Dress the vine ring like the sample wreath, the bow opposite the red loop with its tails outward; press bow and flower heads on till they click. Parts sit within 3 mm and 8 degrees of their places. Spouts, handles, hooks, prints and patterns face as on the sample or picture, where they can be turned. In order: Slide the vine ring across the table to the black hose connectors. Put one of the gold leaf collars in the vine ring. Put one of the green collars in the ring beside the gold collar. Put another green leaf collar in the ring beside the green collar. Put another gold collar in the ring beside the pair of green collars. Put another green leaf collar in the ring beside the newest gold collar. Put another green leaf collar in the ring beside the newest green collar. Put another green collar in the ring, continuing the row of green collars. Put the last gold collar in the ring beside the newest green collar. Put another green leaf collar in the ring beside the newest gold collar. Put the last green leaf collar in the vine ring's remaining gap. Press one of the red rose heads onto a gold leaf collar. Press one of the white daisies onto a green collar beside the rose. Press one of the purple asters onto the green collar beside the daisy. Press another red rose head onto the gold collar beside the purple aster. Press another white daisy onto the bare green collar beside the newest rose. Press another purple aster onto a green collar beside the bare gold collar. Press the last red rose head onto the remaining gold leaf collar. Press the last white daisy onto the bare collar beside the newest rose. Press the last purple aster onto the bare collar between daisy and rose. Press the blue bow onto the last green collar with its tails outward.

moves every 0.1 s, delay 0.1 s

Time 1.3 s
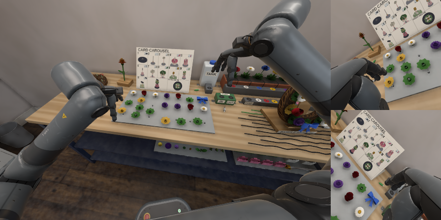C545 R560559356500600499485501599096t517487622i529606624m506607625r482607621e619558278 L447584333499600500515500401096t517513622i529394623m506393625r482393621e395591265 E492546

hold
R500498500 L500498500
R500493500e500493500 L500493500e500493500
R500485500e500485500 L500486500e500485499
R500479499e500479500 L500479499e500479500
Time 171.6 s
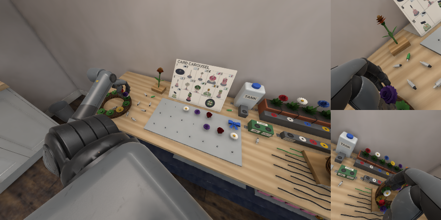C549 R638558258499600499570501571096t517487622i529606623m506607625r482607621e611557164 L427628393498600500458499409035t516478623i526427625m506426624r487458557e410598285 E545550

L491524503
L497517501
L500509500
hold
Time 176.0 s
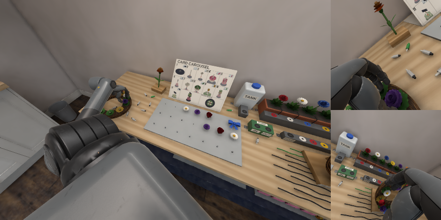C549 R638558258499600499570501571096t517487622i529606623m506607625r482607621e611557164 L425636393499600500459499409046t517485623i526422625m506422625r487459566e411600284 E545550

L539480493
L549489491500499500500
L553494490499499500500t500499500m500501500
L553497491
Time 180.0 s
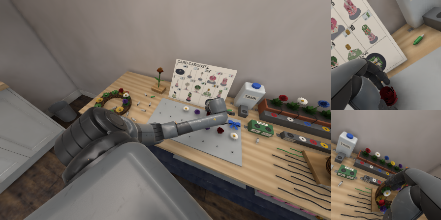C549 R638558258499600499570501571096t517487622i529606623m506607625r482607621e610557164 L576651367499600501472500404045t517484623i526422625m506423625r487460566e486612308 E545550

Lt500497500i500503500m500503500
Lt500492500i499508500m500509500
Lt500488500i499512500m500512500
Lt500498500i500501500m500501500
Lt500493498i500500499m500502498r500500499
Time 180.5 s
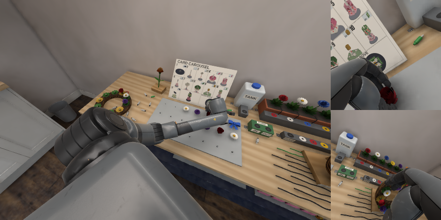C549 R638558258499600499570501571096t517487622i529606623m506607625r482607621e610557164 L576651367499600501472500404034t517480624i526429625m506429626r487460566e487612308 E545550

Lt501487497i500503499m500504497r500500497
Lt501486497i500506499m500506498
Lt501486498i499508499m500509498r500500497
Lr500500497
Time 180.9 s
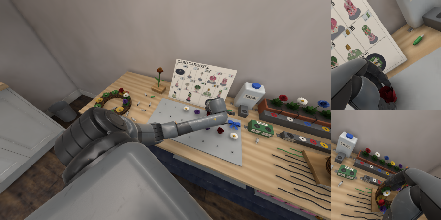C549 R638558258499600499570501571096t517487622i529606623m506607625r482607621e610557164 L576651367499600501472500404031t517476623i526429624m506429624r487460563e487612308 E545550

Lt501487497i499508498m500509497
Lt501486497m500508498r500500497
L500499500
L500494500r500499497
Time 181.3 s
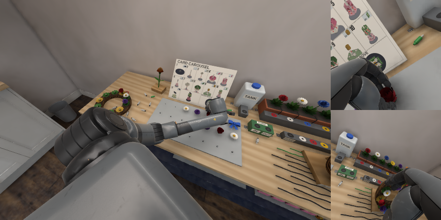C549 R638558258499600499570501571096t517487622i529606623m506607625r482607621e610557164 L576651367499600501472500404028t517475623i526431624m506431624r487460560e487612308 E545550

L500487500
L498477500
L495468500r500499499
L489460501500501500500
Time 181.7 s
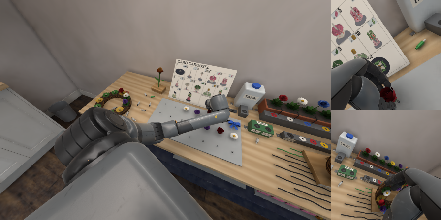C549 R638558258499600499570501571096t517487622i529606623m506607625r482607621e610557164 L575643367499600501472500404027t517475623i526431624m506431624r487459558e487611309 E545550

L482457501
L472460502
L462465503
L455475504500501501500
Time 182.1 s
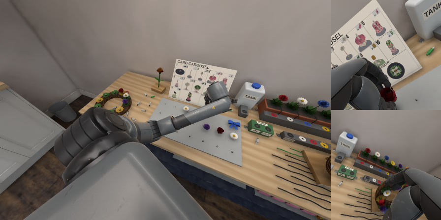C549 R638558258499600499570501571096t517487622i529606623m506607625r482607621e610557164 L563624368499600501471501404027t517475623i526431624m506431624r487458557e481612311 E545550

L451484504e466505501
L448491505499501501500
L448496505
L448499504500501500500
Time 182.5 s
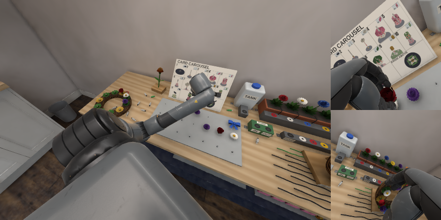C549 R638558258499600499570501571096t517487622i529606623m506607625r482607621e610557164 L545619369499600500470500405027t517475623i526431624m506431624r487458557e470614310 E545550

L448500504500501500500
L447500504
L448500504
L449500504500501501500
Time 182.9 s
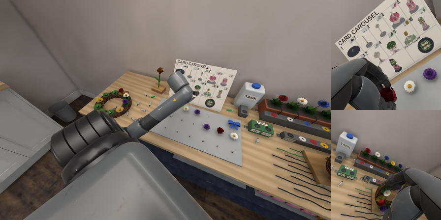C549 R638558258499600499570501571096t517487622i529606623m506607625r482607621e611557164 L522619371499600500469500405027t517475623i526431624m506431624r487458557e453616304 E545550

L449500505
L448500505500501500500
L448501504
L448500504
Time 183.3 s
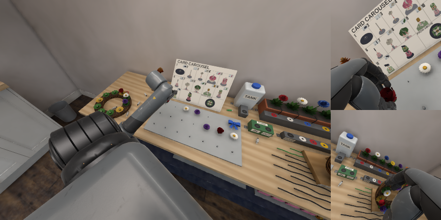C549 R638558258499600499570501571096t517487622i529606623m506607625r482607621e610557164 L499619373499600500467500406027t517475623i526431624m506431624r487458557e439615295 E545550

L448500504
L449500504500501501500
L448500505
L448500505
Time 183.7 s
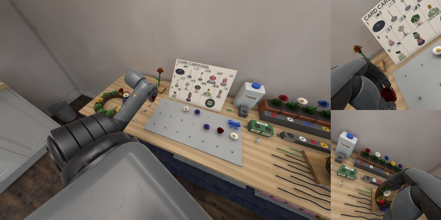C549 R638558258499600499570501571096t517487622i529606623m506607625r482607621e610557164 L476619374498600500466500406027t517475623i526431624m506431624r487458557e428613285 E545550

L448500504500501500500
L448500504
L449500504
L449501504
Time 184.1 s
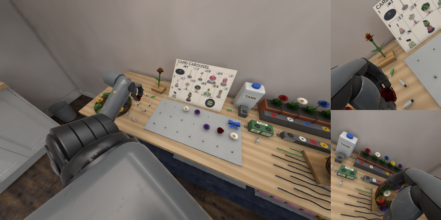C549 R638558258499600499570501571096t517487622i529606623m506607625r482607621e611557164 L454619376499600500465500406027t517475623i526431624m506431624r487458557e422610278 E545550

L448502505500501501500
L449505505
L450510504
L453518504500500500500
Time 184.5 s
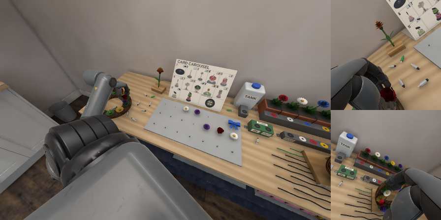C549 R638558258499600499570501571096t517487622i529606623m506607625r482607621e611557164 L431621378498600500464499407027t517475623i526431624m506431624r487458557e417607275 E545550

L459524504
L470528503
L482530501500501500500
L492524500
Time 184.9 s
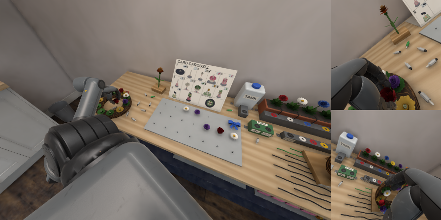C549 R638558258499600499570501571096t517487622i529606623m506607625r482607621e611557164 L415631379498600499463499407027t517475623i526431624m506431624r487458557e415605273 E545550

L497516500
L500508500
hold
hold
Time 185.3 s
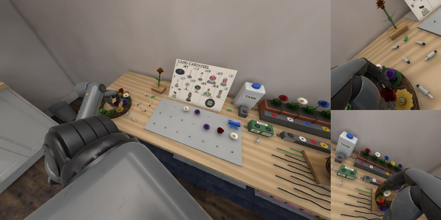C549 R638558258499600499570501571096t517487622i529606623m506607625r482607621e610557164 L414637379498600499463499407027t517475623i526431624m506431624r487458557e416606272 E545550

hold
L503503499499500500500
L506507498498500500500
L505508498498500500500
L503508499
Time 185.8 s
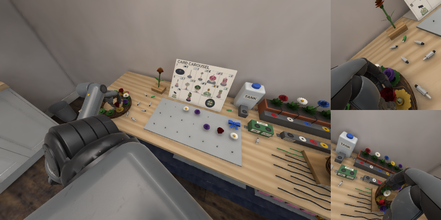C549 R638558258499600499570501571096t517487622i529606623m506607625r482607621e611557164 L415639378498600498463498407027t517475623i526431624m506431624r487458557e417607272 E545550

L501507500
L500505500
L500503500
hold
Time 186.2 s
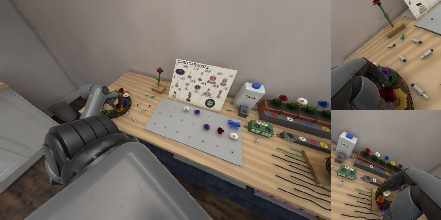C549 R638558258499600499570501571096t517487622i529606623m506607625r482607621e610557164 L416642378498600497463497407029t517476623i526430624m506431624r487458557e417607272 E545550

L499502500499500500500
Lt502484496i500506499m500507498r500499499
hold
L500502500t502480495i500508499m500510497
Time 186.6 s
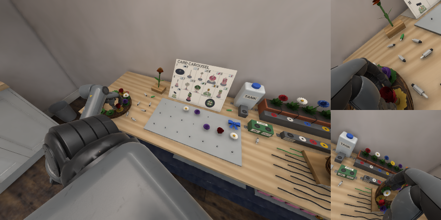C549 R638558258499600499570501571096t517487622i529606623m506607625r482607621e610557164 L416642378498600497463496407031t517477624i526430624m506429625r486458557e417607272 E545550

L500504500t503470490i499514497m500515495r500500501
L500505500t504468489i499515496m500516494
L500507500t504467488i499516496m500517494
L500509500r500500499
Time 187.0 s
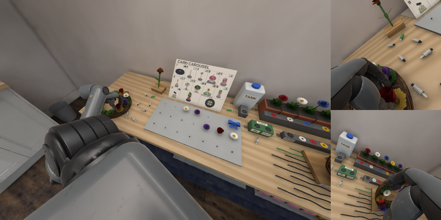C549 R638558258499600499570501571096t517487622i529606623m506607625r482607621e610557165 L416642378498600497463496407030t517476623i526429624m506429625r486457557e417607272 E545550

L499510500r500500499
L499510501
L500508500
hold
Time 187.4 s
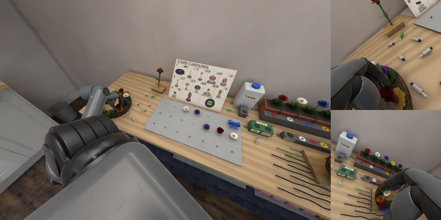C549 R638558258499600499570501571096t517487622i529606623m506607625r482607621e610557165 L416643379498600497463497407030t517476623i526429624m506429625r486457556e417608272 E545550

Lt504469489
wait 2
L499505501
L499502501
L500501501
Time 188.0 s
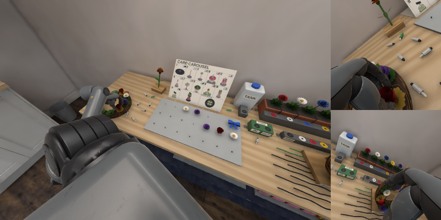C549 R638558258499600499570501571096t517487622i529606623m506607625r482607621e610557165 L416643379498600497463497407030t517476623i526430624m506429625r486457556e417607272 E545550

L500500500t503476493i499512497m500513496
L500499500t501492498i500504499m500504499
Lt500501500i500499500m500499500
Lt500501500i500499500
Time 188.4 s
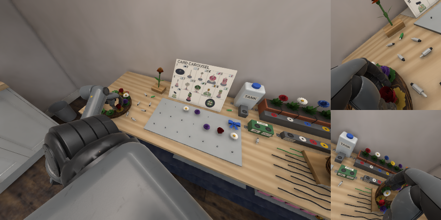C549 R638558258499600499570501571096t517487622i529606623m506607625r482607621e611557164 L416643378498600496463496407033t517478623i526429625m506428625r486457556e417607272 E545550

Lt500501500i500498500m500499500
Lt500501500i500498500m500498500
Lt500505500i500495500m500495500r500501502
Lt500505500m500495499r500501505
Lt500503500i500498500m500498500r500503506
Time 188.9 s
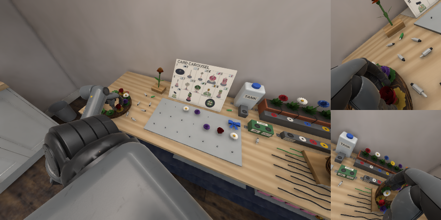C549 R638558258499600499570501571096t517487622i529606623m506607625r482607621e611557164 L416643378498600496463496407043t517483623i526423625m506423625r487458558e417607272 E545550

L500499500r500502506
L500494500m500501500r500501505
L500487500t500499500r500500504
L503477500
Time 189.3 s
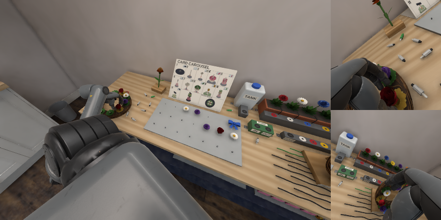C549 R638558258499600499570501571096t517487622i529606623m506607625r482607621e611557164 L416640378498600496463496407044t517484623i526423625m506423625r487460565e417607272 E545550

L509471500
L526475500
L543483501500501500500t500503500i500498500m500497500
L552491502500502500500
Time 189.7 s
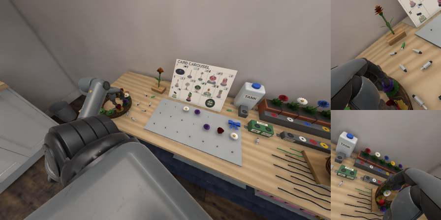C549 R638558258499600499570501571096t517487622i529606623m506607625r482607621e611557164 L424631379498600497463496407043t517483623i526423625m506423625r487460566e416606273 E545550

L553496502t500502500m500498500
L554498502
L554499501500501499500
L553500501501502499500
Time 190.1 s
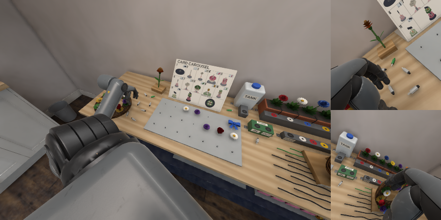C549 R638558258499600499570501571096t517487622i529606623m506607625r482607621e610557164 L447629379498600497461497408048t517485623i526421625m506421625r487460566e420609277 E545550

L553500501501502500500
L554500502500502500500
L554500502500502500500
L554500502
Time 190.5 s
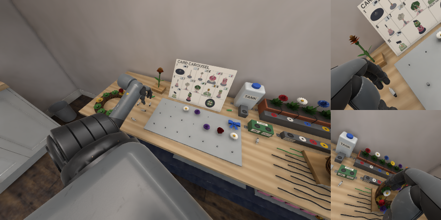C549 R638558258499600499570501571096t517487622i529606623m506607625r482607621e610557164 L471629380498600498459497409048t517485623i526421625m506421625r487460566e426613283 E545550

L554500501501501500500
L554500501501502499500
L554500501
L553500502500502500500
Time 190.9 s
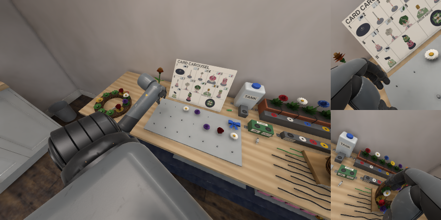C549 R638558258499600499570501571096t517487622i529606623m506607625r482607621e610557164 L494629381498600499457498410048t517485623i526421625m506421625r487460566e436615292 E545550

L553501502
L553503502501501500500
L553507501501501499500
L550514501
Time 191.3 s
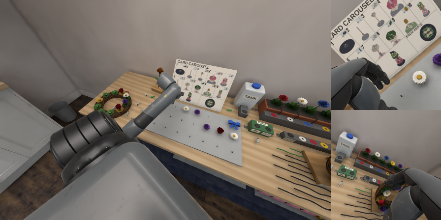C549 R638558258499600499570501571096t517487622i529606623m506607625r482607621e610557164 L518630382498600499455499411048t517485623i526421625m506421625r487460566e448616301 E545550

L546521501500501499500
L534526501501502500500
L522529500
L510525500
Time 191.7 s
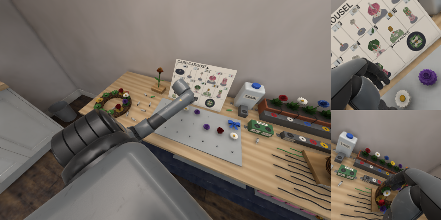C549 R638558258499600499570501571096t517487622i529606623m506607625r482607621e610557164 L536642383498600500453499412048t517485623i526421625m506421625r487460566e461617305 E545550

L503517500
L500509500
hold
hold
